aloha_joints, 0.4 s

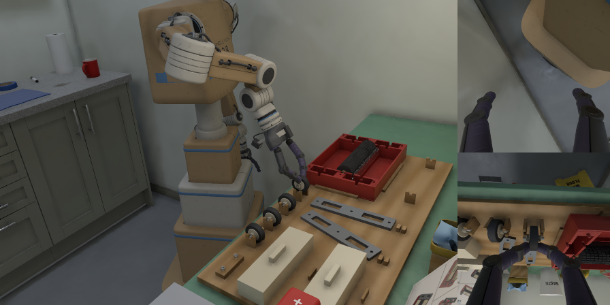R joints 97 69 -119 129 -64 -42 78, 370 -430 902, 47 -21 -86, 41 91 0, 8, tips 0 -13 145, 0 12 146. L joints -17 12 -16 39 -4 -14 61, 47 332 463, 9 0 -100, -76 -65 -7, 126, tips 0 75 146, 0 -74 147. Torso joints 529. Base. Camera 438 -1322 1409, -25 87 -43, 97 23 -9
[-0.292, 0.204, -0.280, 0.679, -0.077, -0.243, 1.058, 1.00, 0.000, 0.075, 0.146, 0.000, -0.074, 0.147, 1.701, 1.204, -2.069, 2.243, -1.123, -0.739, 1.363, 0.06, 0.000, -0.013, 0.145, 0.000, 0.012, 0.146, 0.529, 0.000, 0.000, 0.000]

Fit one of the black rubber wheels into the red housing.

[-0.297, 0.206, -0.279, 0.691, -0.078, -0.250, 1.060, 1.00, 0.000, 0.075, 0.146, 0.000, -0.074, 0.147, 1.823, 0.994, -2.036, 2.224, -1.307, -0.609, 1.622, 0.00, 0.000, 0.007, 0.135, 0.000, -0.019, 0.129, 0.528, 0.000, 0.000, 0.000]
